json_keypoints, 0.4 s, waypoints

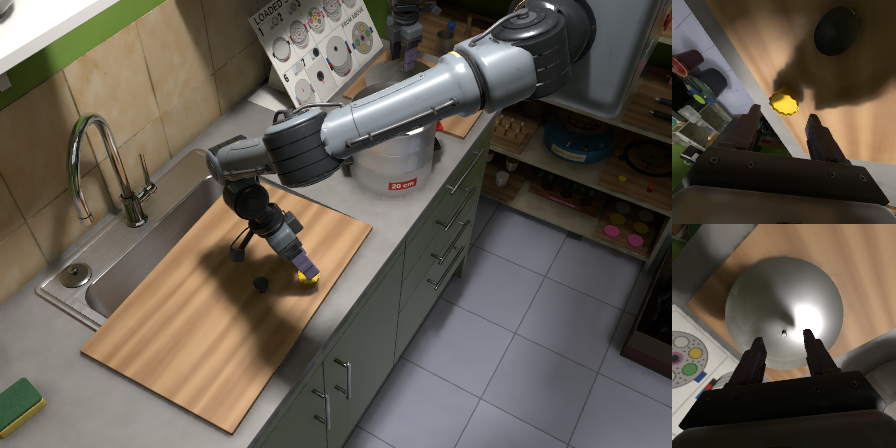R 519 -336 84, 0 0 -100, -91 42 0, 53. L 358 380 72, -43 -22 -88, 81 -53 -26, 64. Base. Camera -163 1062 1138, 36 -56 -74, -85 -53 -1
{"right": {"points": [518.8, -335.8, 203.7, 552.3, -351.0, 83.8, 485.9, -320.7, 83.7]}, "left": {"points": [409.5, 405.9, 177.6, 391.8, 357.5, 61.4, 324.1, 401.9, 83.6]}, "base": [0.0, 0.0, 0.000]}

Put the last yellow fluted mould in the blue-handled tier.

{"right": {"points": [518.7, -336.0, 203.6, 552.2, -351.2, 83.7, 485.8, -320.9, 83.5]}, "left": {"points": [366.1, 397.5, 191.2, 392.0, 385.6, 67.3, 308.9, 381.7, 78.7]}, "base": [0.3, -0.1, 0.000]}
